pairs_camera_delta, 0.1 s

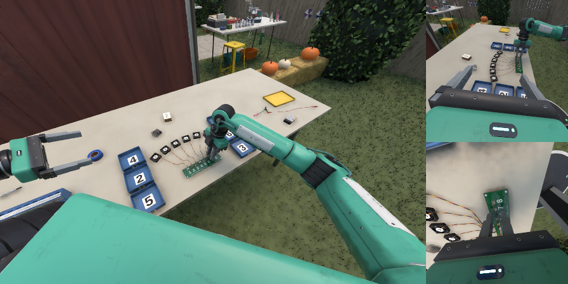R -11 59 651, -24 75 62, 55 63 -55, 19. L -393 16 422, 70 -26 67, 63 66 -40, 110. Camera 567, 0 -66 -76

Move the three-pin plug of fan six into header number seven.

R: position x=-10 y=+7 z=-2 | L: position x=+0 y=+0 z=+0 rotation rx=+0.1 ry=+0.0 rz=+0.0
